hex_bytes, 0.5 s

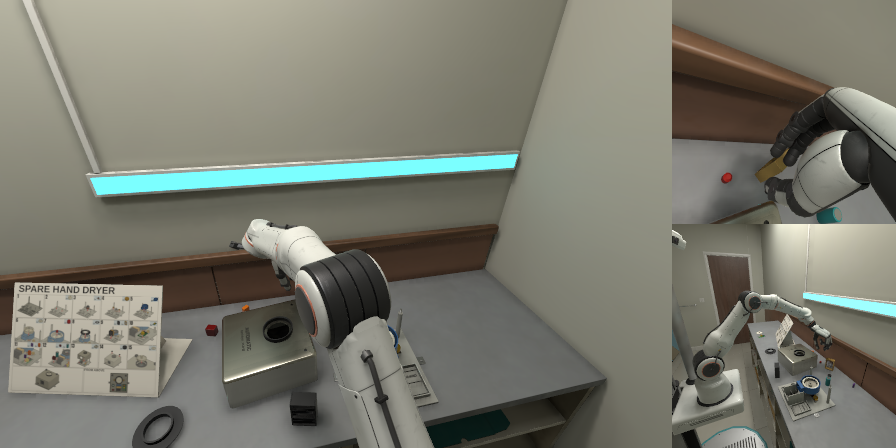R -151 616 753, 3 100 3, 35 -4 94, 27, tips 22 42 177, 34 90 178, 9 90 178, -14 57 94, -30 55 85. Base. Camera 776, 0 47 88, 100 0 0

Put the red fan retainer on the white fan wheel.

9D1816CA68017FE90FCE5800800800800800800800800800800800800800800800800800800
